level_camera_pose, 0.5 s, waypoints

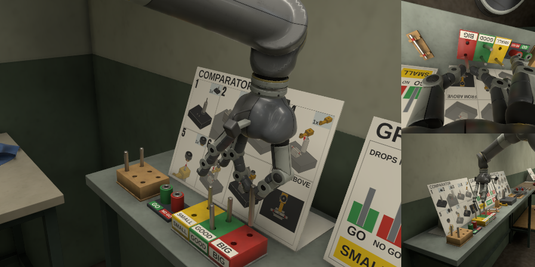R 99 335 623, -7 100 7, -71 -9 70, 5, tips 0 -16 176, 30 100 175, 0 12 178, -30 99 175. Camera 481, 0 36 93, 100 -1 0
R525584406493600507429491570005t500500500i500500500m500500500r500500500

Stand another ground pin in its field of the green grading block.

R525585406494600507429491570000t500507497m500488495
